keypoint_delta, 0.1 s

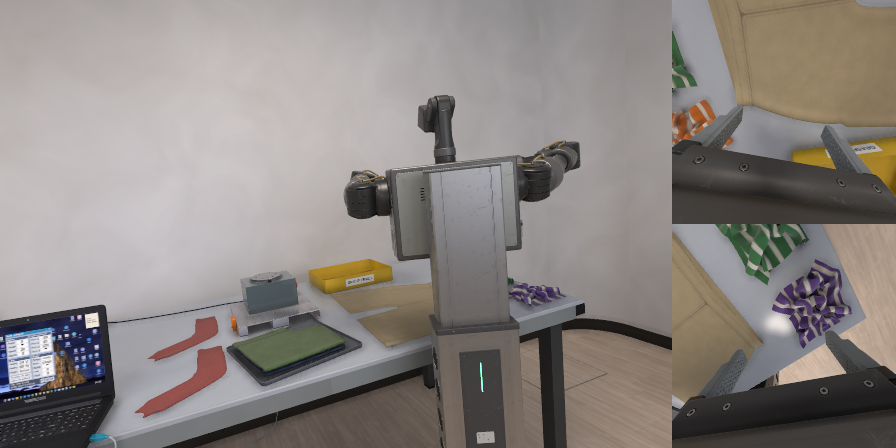R 621 321 1503, 0 100 0, 100 0 -5, 110. L 293 369 1743, 0 100 0, -100 0 5, 110. Base. Camera 545, -1 12 99, 99 11 0

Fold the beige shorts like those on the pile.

R500500499500500501500500501 L500500499501499501501500501 B517501557
